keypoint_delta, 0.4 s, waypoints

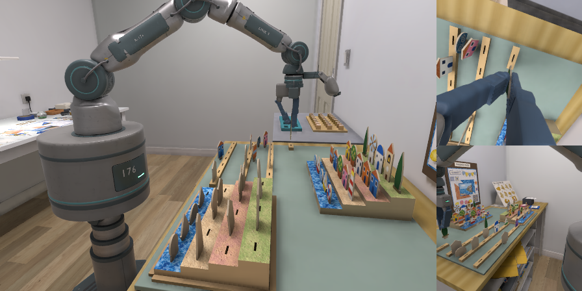R 266 224 988, 1 100 0, 98 -1 -20, 2. Base. Camera 335, -1 29 96, 100 3 0

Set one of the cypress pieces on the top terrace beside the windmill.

R446481365501499499492499501 B500500500
